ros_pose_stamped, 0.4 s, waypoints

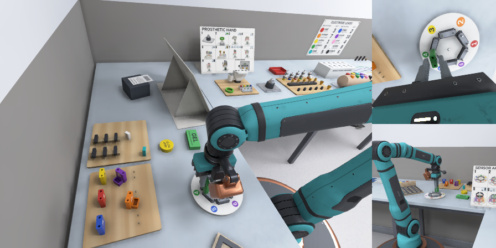R 388 -161 849, 0 0 -100, -98 19 0, 24. Camera 639 74 1353, -40 -65 -65, -89 44 10
pose: {position: {x: 0.3879, y: -0.1612, z: 0.8490}, orientation: {x: 0.637, y: -0.771, z: 0.001, w: 0.001}}
gripper: {position: 0.0245}

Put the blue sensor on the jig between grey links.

pose: {position: {x: 0.4287, y: -0.1630, z: 0.8806}, orientation: {x: 0.638, y: -0.770, z: 0.002, w: 0.001}}
